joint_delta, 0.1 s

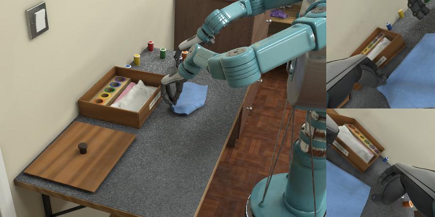R joints 76 4 -83 84 31 -85 78, 541 49 88, -1 0 -100, 100 1 -1, 41, tips 15 19 124, 21 74 125, 4 74 125. L joints 81 54 -96 107 40 -58 70, 529 250 43, -5 0 -100, -100 0 5, 0, tips 13 -40 125, 21 -48 125, 4 -49 126. Torso joints 276. Base. Camera 88 1522 845, 30 -79 -53, -93 -36 1

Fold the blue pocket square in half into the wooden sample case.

R493472495436493538482500t500500500i500500500m500500500 L500500500500500500500501t504479491i499513494m501506496 B500500500
